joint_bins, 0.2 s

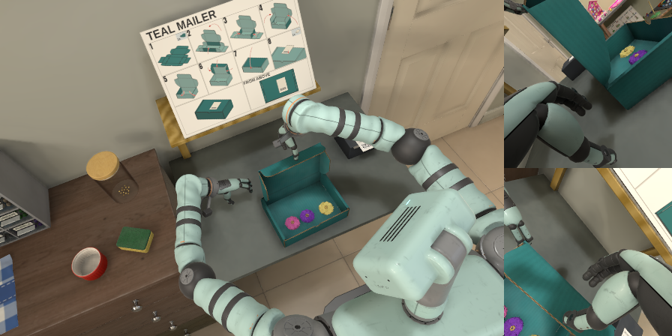R joints 102 21 -48 69 108 -129 103, 575 40 1025, -29 -2 -96, 96 7 -29, 47, tips 13 9 104, 18 69 105, 4 69 105. L joints 67 50 -45 56 145 -88 -48, 609 213 831, -5 -25 -97, -14 96 -24, 60, tips 13 -3 105, 18 -75 105, 3 -76 105. Torso joints 178. Base. Camera 21 262 1876, 54 -10 -84, -35 -93 -12

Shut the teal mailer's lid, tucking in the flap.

124 126 128 126 122 132 122 148 128 128 128 128 128 128 128 128 128 128 128 128 128 128 128 128 190 128 128 128 128 128 128 128 128 128 128 128 128 128
